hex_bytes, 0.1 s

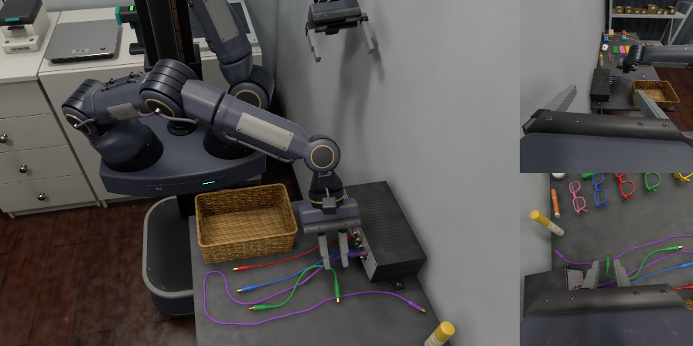R 153 693 399, 16 80 -58, -99 14 -8, 26. L 188 448 788, 18 44 -88, -98 7 -16, 110. Camera 1571, 0 73 68, 100 0 0

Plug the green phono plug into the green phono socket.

7DE7FF8697C07ED835C43800800800800800800000
